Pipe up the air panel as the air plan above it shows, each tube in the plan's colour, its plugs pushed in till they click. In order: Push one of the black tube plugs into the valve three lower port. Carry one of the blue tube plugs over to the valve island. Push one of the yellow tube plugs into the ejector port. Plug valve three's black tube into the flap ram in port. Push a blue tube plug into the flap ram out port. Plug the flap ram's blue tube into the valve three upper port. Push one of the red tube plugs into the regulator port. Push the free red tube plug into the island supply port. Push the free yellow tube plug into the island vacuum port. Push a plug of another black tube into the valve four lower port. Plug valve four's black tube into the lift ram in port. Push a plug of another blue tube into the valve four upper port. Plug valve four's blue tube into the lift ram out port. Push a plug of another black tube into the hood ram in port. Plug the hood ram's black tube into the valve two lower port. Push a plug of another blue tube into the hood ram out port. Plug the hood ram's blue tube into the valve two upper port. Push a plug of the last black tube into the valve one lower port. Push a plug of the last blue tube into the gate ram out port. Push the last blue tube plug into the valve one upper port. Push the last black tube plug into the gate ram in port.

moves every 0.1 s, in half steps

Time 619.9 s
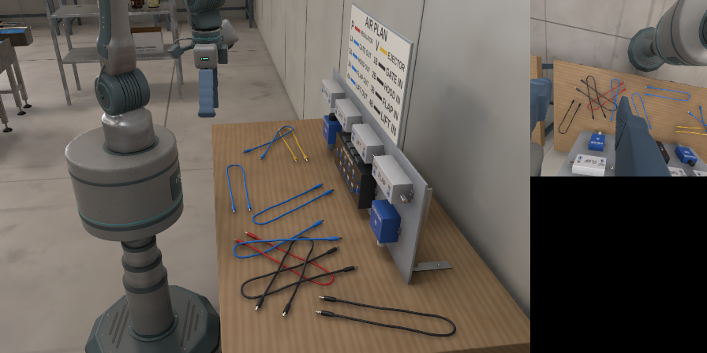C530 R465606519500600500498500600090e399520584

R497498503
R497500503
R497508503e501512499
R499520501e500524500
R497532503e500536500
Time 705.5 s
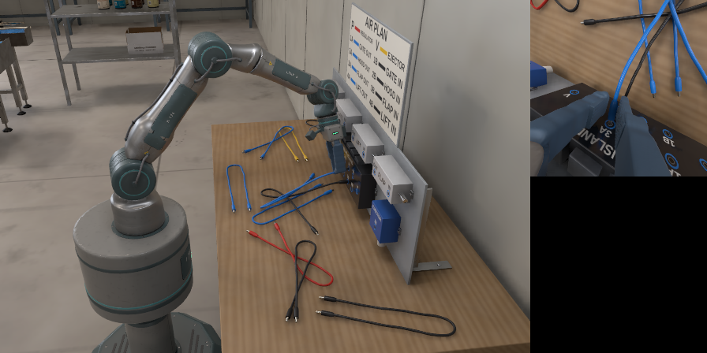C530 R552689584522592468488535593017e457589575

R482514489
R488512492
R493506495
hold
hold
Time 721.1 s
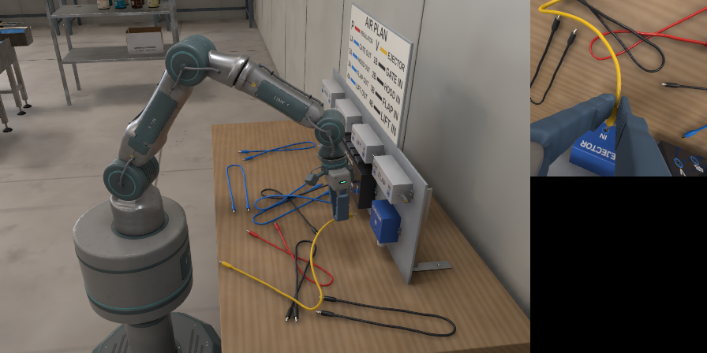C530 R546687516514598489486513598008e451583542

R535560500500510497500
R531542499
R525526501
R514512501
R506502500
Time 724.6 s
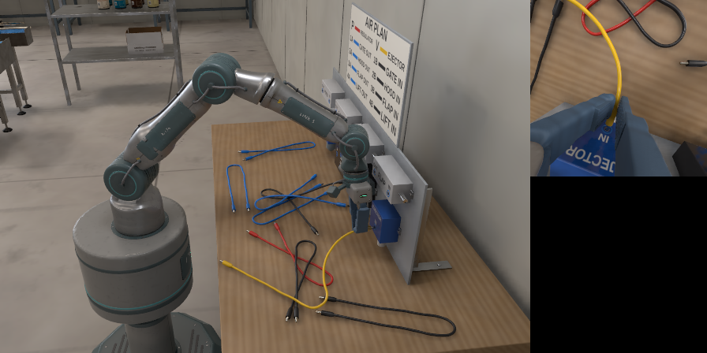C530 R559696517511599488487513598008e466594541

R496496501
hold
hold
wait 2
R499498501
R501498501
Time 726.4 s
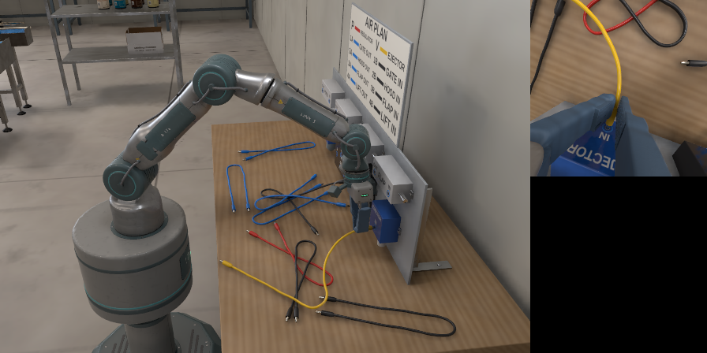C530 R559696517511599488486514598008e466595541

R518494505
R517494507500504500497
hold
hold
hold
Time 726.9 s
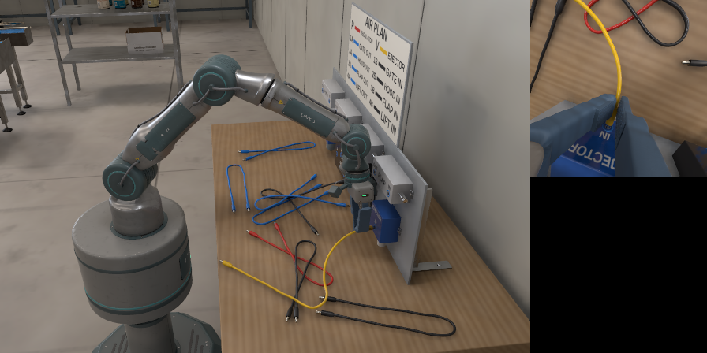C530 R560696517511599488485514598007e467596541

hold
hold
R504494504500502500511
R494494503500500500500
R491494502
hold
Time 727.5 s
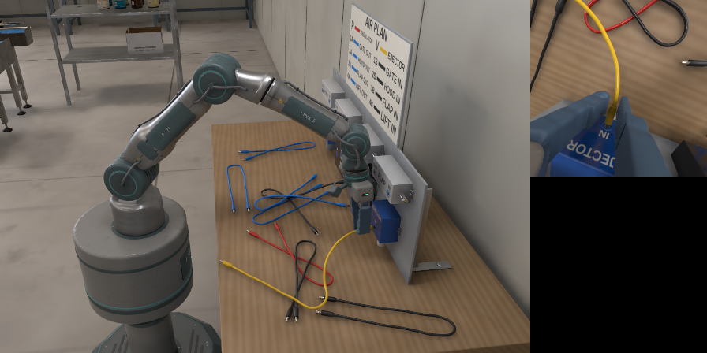C530 R559695518511599488485514598018e466594542

R493504498500502494500
R493510498502504487500
R496512498
R499508499
R500506500
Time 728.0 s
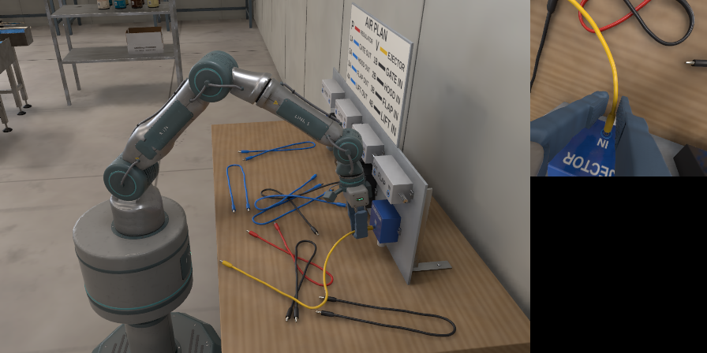C530 R559698517516598489487513598018e464593541

hold
hold
R499496501499500499483
hold
hold
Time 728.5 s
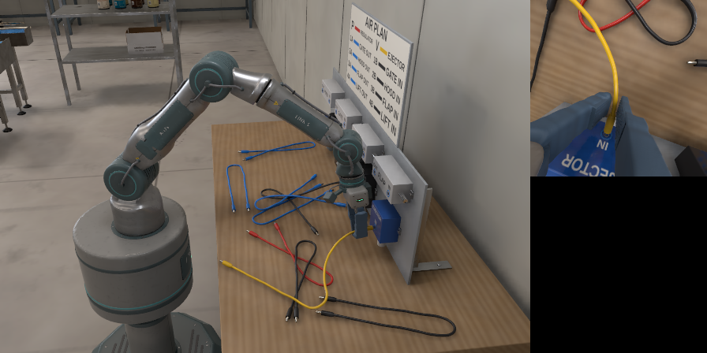C530 R559699517517598488487514598010e464593541

hold
hold
hold
R499496501
R504496502
R508494503
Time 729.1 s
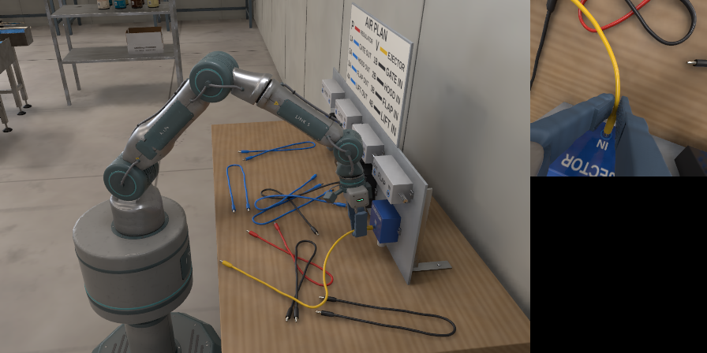C530 R559699517516598488487514598009e464593541

R515494502
R522496504
R525496504
R531496504
R535498506
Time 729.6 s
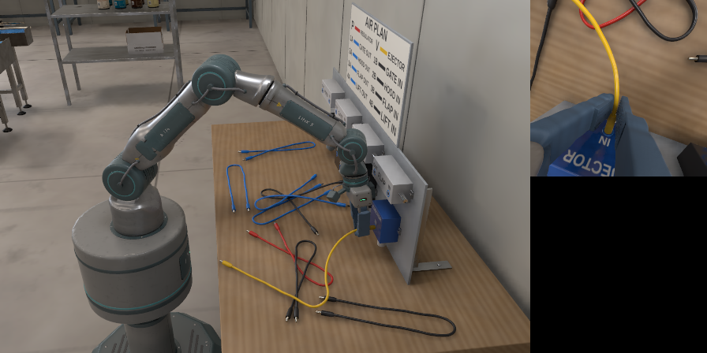C530 R560698517515598488488514598008e466595541

R532498506
hold
hold
R517498504500500497512
R503496503500500500500
R500496503
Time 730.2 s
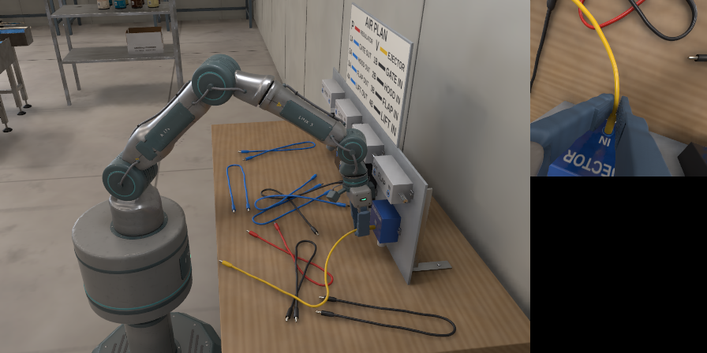C530 R561698517515598488489514598012e466595541

R494494503
R484478503
R476460503
R453442502
R426430499500500500524
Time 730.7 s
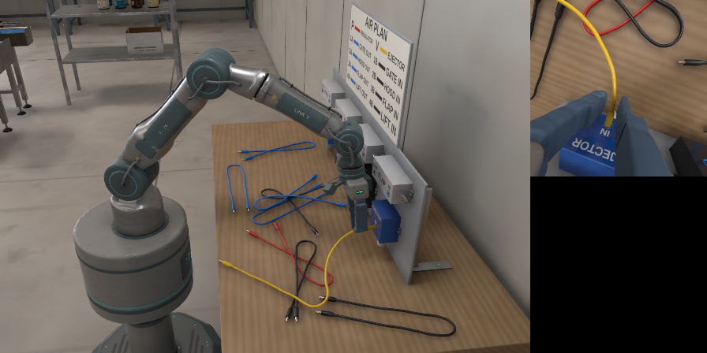C530 R556691518515598488488514598020e460590542

R402426496
R387428494
R381432494
R380434498501504501500
R391440517510524505500
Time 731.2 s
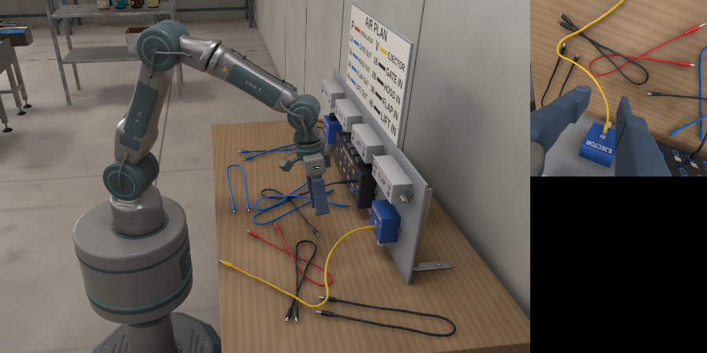C530 R527673516516598488489513598044e431574546

R412446539519548507500
R454464563527566506500
R493482579530574503500
R523504582531576499500
R534520577532578493500
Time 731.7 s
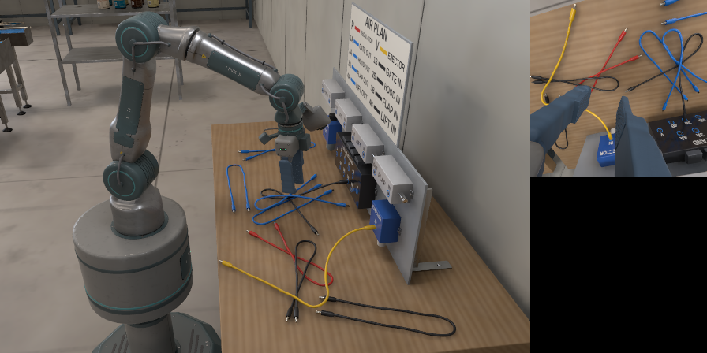C530 R518665532512599504546491589044e422571549

R541538563532578488500
R541554549529576482500
R541572530524572479500
R536584516521566478500
R531592507512544484500
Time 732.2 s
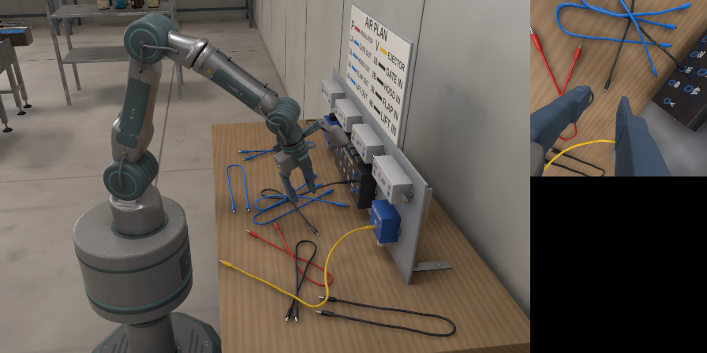C530 R528682543533594513587465536044e427572549

R525592504503520492500
R518584502
R511568501
R503544500
R499526501
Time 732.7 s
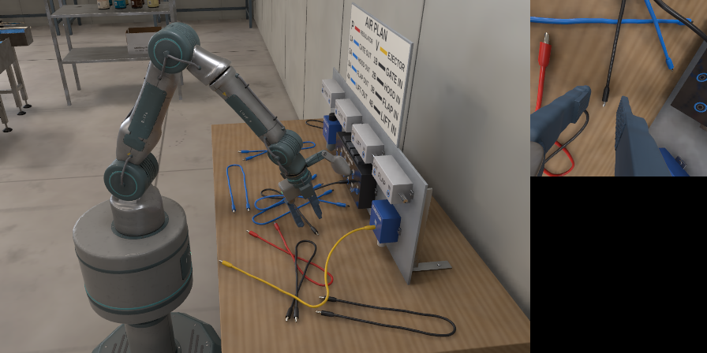C530 R533702544537592511588461527044e440577547

R499514501
hold
hold
hold
R495508507501494499467
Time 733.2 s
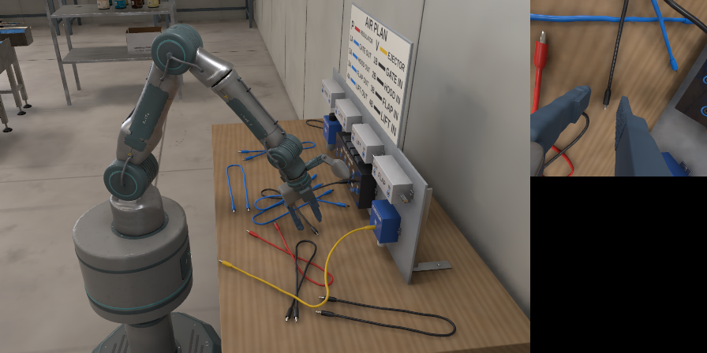C530 R533704544537592511588461527044e442578547

R494516514501486499500
R492522512500486500500
R492520510501492501500
R495518507
R497516503
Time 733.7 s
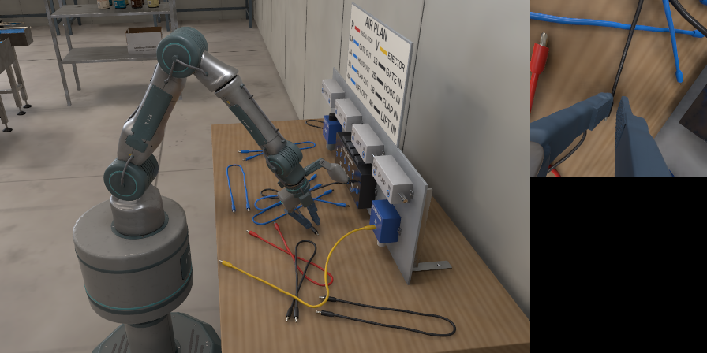C530 R532710546536592515585461534011e445580547

R497516500
R497514500
hold
R499500501
hold
hold
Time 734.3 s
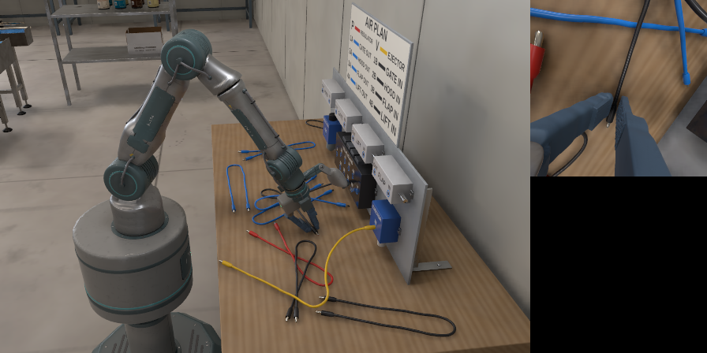C530 R531713546536592515585461534011e447581546

R500500500499498499500
R500504500
R499508501499498499500
R499510501
R499512501
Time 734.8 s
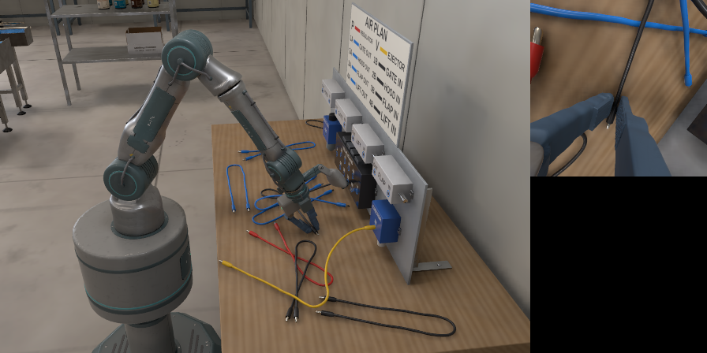C530 R532714546537592515585460536010e448581546

hold
R500510500500500500495
R500508500
hold
hold
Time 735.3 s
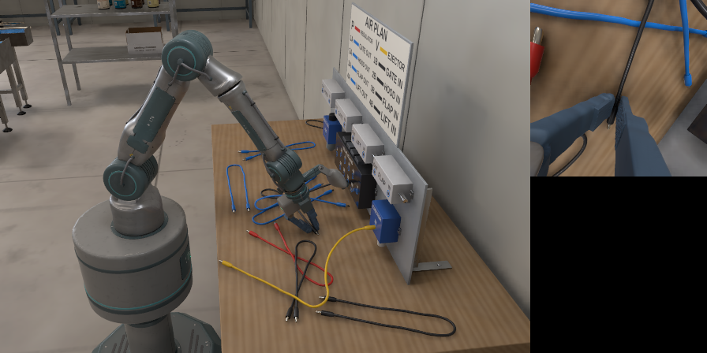C530 R532714546537592516585460536009e448581546

hold
hold
R499500501
R499490501
R499476501
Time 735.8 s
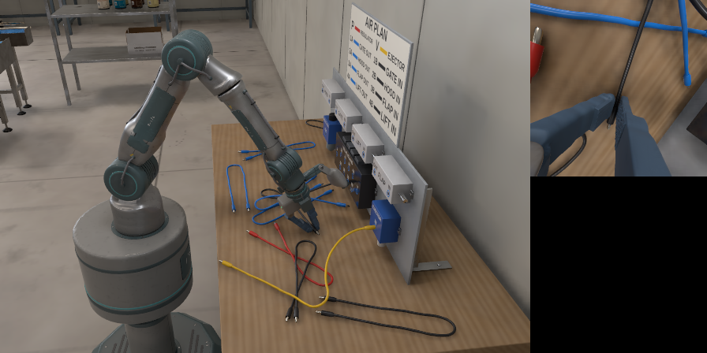C530 R532713546536592515585461536008e447581546

R499464501
R497464500
R497474500
R500484500
hold
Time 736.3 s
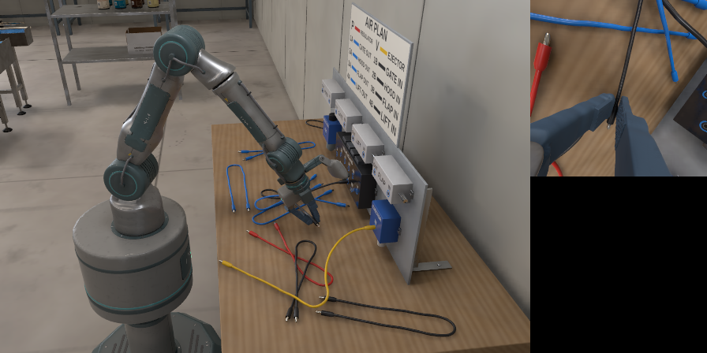C530 R532706546537592515585461536008e443578547

hold
hold
R497478500
R497456500
R496428501499492501500
R497408500497480506500
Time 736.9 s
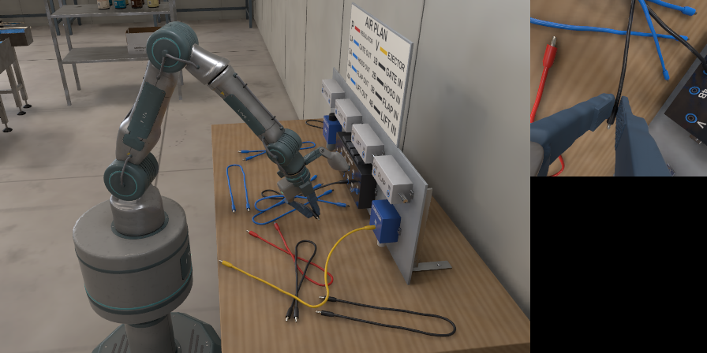C530 R532698546536592515584461538008e437576548

R500396494494462511500
R501394486489446515500
R501396472486436515500
R505402458484434515500
R512412441482434513500
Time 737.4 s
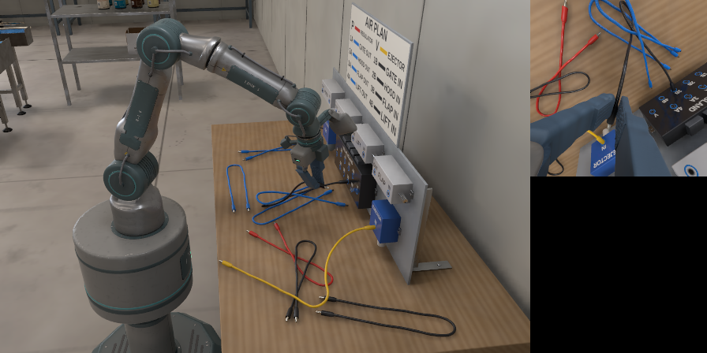C530 R532671540517597518559476577008e434575547

R518426427481434512500
R522442413481432509500
R525454402481434506500
R529462398481438503500
R534468400482446500500
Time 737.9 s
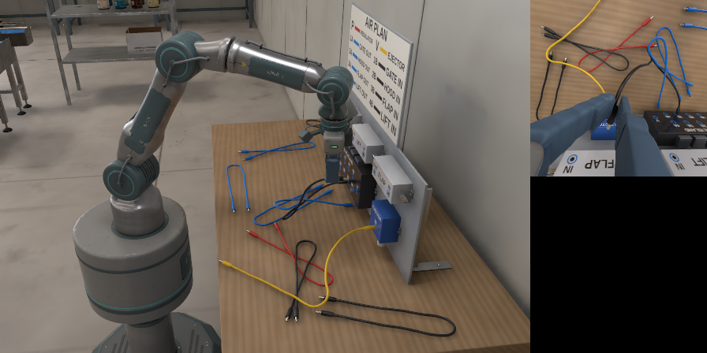C530 R539655517503600506504494600008e447581540

R539478411486466499500
R546490429493486498500
R550510463497496500500
R547524493
R534524507
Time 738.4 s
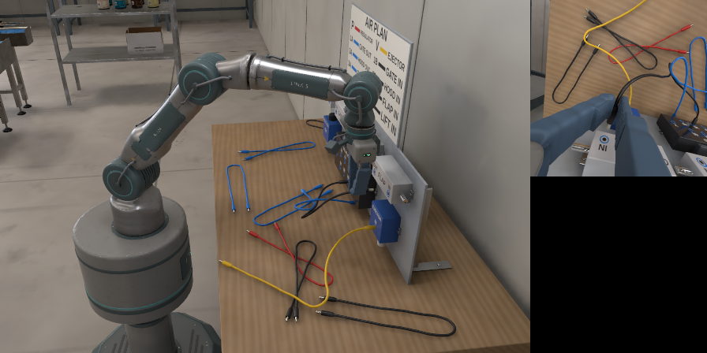C530 R552656502502600501488500599008e461592532

R519516507
R508506503
hold
hold
hold
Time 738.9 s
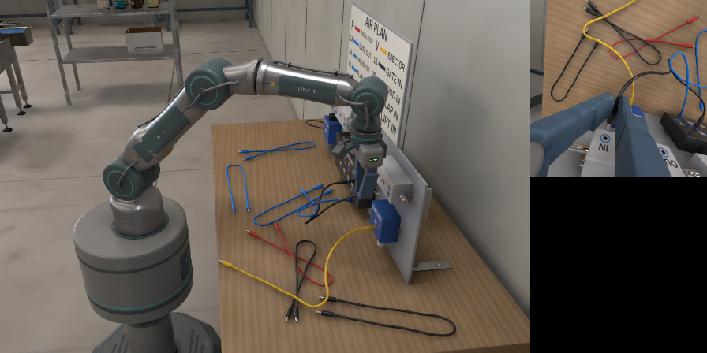C530 R555658502502600500488500599008e463595532

hold
R503496503
R506496503
R508496503
R508494503
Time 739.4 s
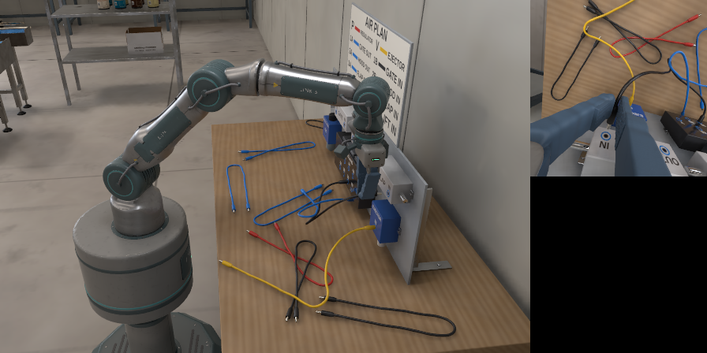C530 R557658502502600500488500599008e465596532

R507494505
R506494503
R507494502
R507494502
R506496503
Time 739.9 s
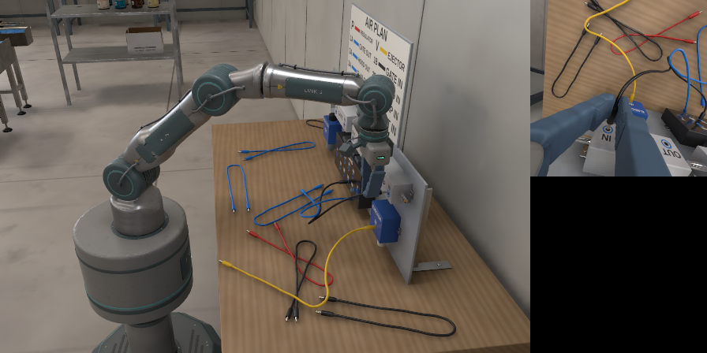C530 R559657503502600500488500599008e467598532

R503498503
R500500503
R500502503
R500502503
R503502503
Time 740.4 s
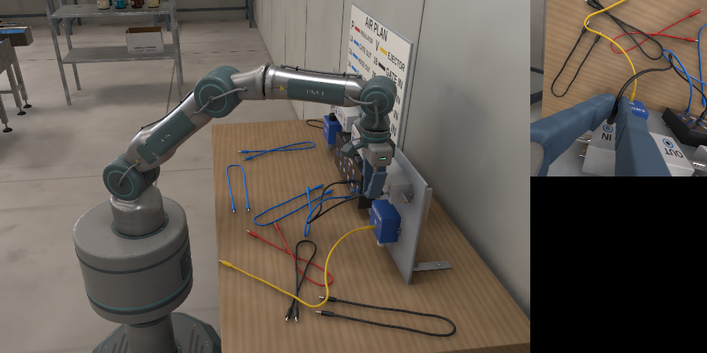C530 R560658503502600500488500599008e468599532

hold
R500500503
R500500503
R500502503
R501500504
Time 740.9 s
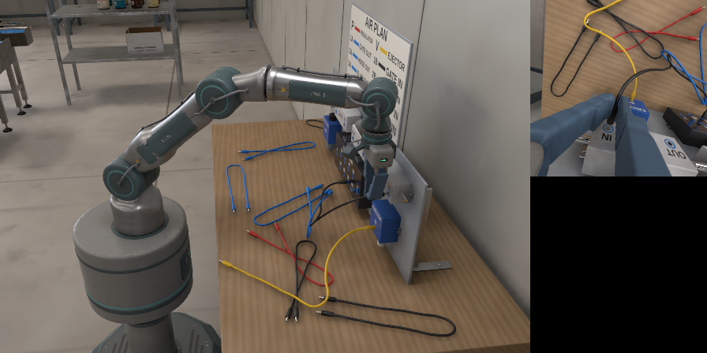C530 R561659503502600500488500599008e469600532

R497496503
hold
hold
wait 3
R500494503
R506494503
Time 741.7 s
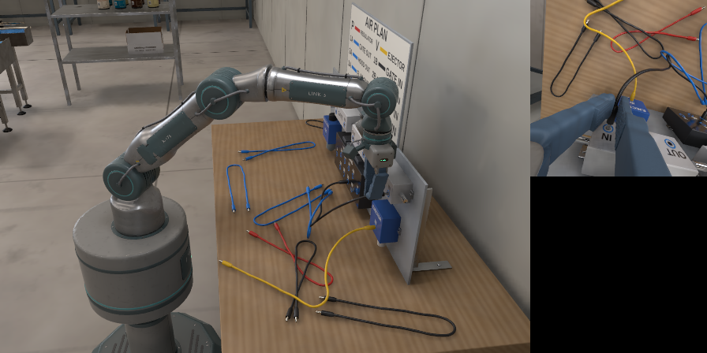C530 R561659503502600500488500599008e469600531

R508494503
R508494503
R508494503
R508494503
R508494503
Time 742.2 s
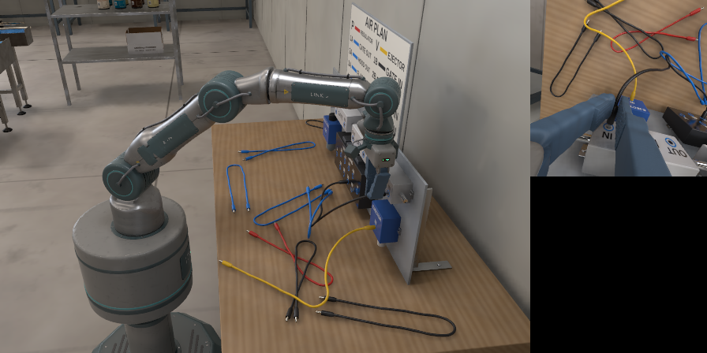C530 R562659503501600501488500599008e471603531

hold
hold
hold
R506494503
R508494503
hold
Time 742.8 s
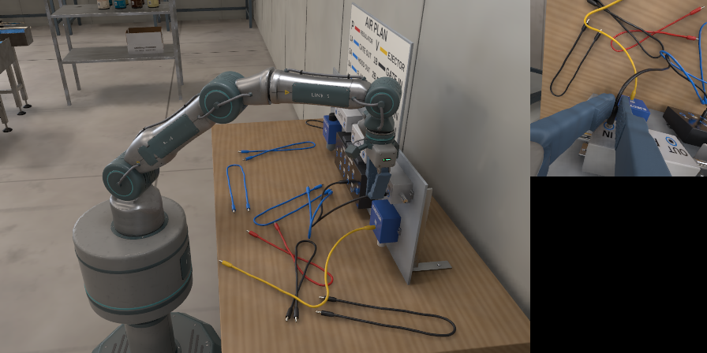C530 R562659503501600501488500599008e472603531

hold
R500496503500500497510
R494496503499500499509
R493496504
R493498504
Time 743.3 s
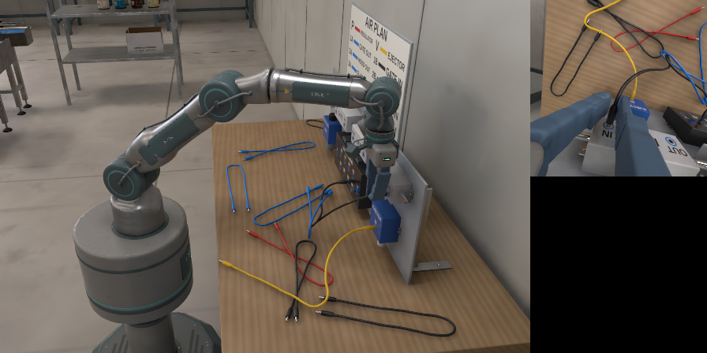C530 R562659503501600500488500599017e471602532

R490504501
R486508499
R486510499
R490506501
hold
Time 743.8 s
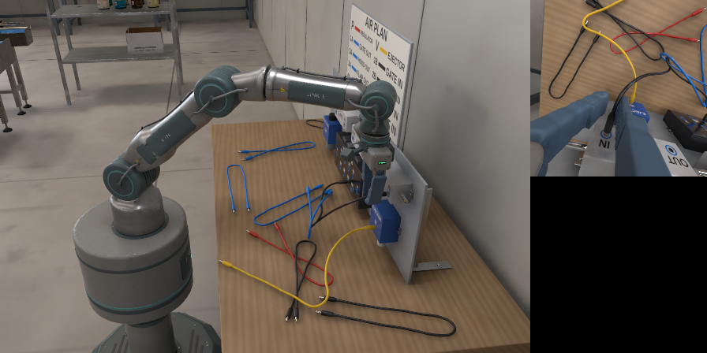C530 R560661503501600500488500599017e468599532

hold
hold
R499498501500500500483
hold
hold
hold
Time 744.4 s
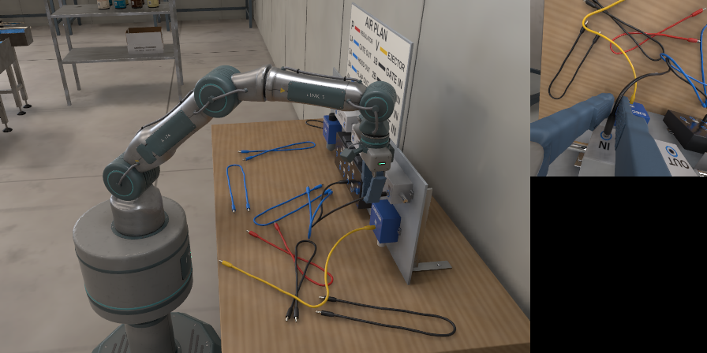C530 R560661503501600500488500599009e468599532

hold
R497498503
R500498503
R503496503
R508496503
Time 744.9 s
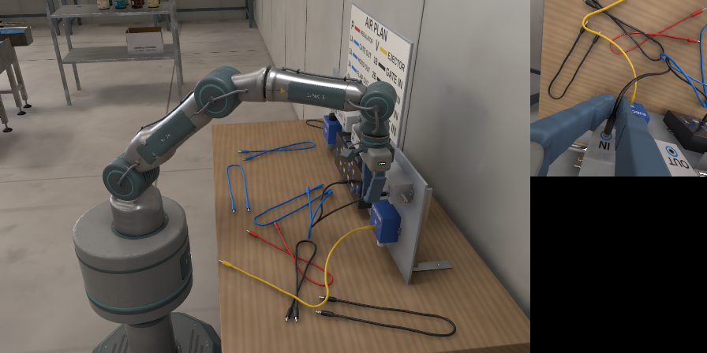C530 R560661503501600500488500599008e468600532

R514496504
R520496504
R525496504
R529498506
R535498506
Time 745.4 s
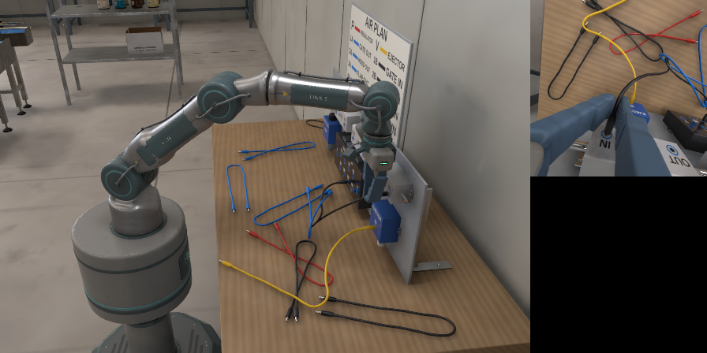C530 R561661503500600500488500599008e471603531

R538498506
R529500506
hold
hold
hold
hold
